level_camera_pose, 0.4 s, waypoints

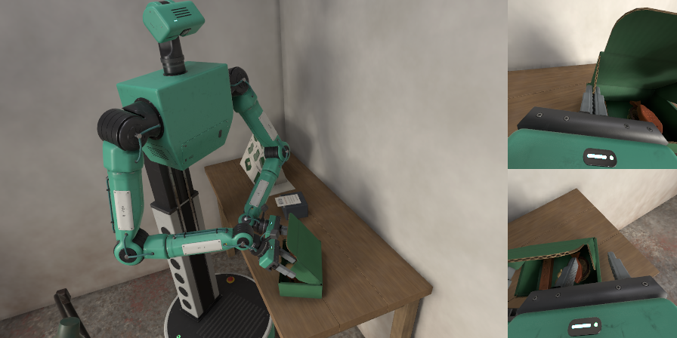R 52 871 817, 75 66 -9, -10 -1 -99, 59. L 92 904 1028, 97 17 -19, -20 5 -98, 2. Base. Camera 1016, -5 50 87, 100 9 0
R513718454575566491490499401059 L523726507597517481480505402002 B500500500

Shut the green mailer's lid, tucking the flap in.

R506712452574566491489499401059 L523726507597516481480505402000
